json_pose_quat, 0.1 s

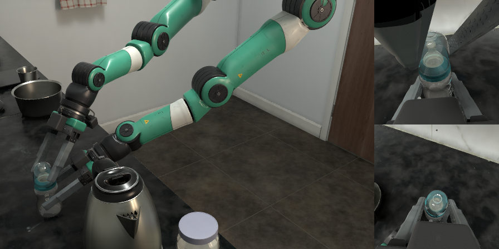R 641 33 111, 63 23 -74, 34 -94 0, 45. L 650 34 45, 90 -9 -42, -10 -100 0, 50. Base. Camera 819 826 646, -52 -71 -48, -81 59 1
{"right": {"position": [0.641, 0.033, 0.111], "rotation": [0.063, -0.919, -0.160, -0.355], "gripper": 0.045}, "left": {"position": [0.650, 0.034, 0.045], "rotation": [0.024, 0.842, -0.042, 0.537], "gripper": 0.050}, "base": [0.000, 0.000, 0.000]}

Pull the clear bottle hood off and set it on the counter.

{"right": {"position": [0.641, 0.034, 0.133], "rotation": [0.064, -0.911, -0.159, -0.374], "gripper": 0.033}, "left": {"position": [0.650, 0.035, 0.043], "rotation": [0.024, 0.843, -0.041, 0.535], "gripper": 0.033}}
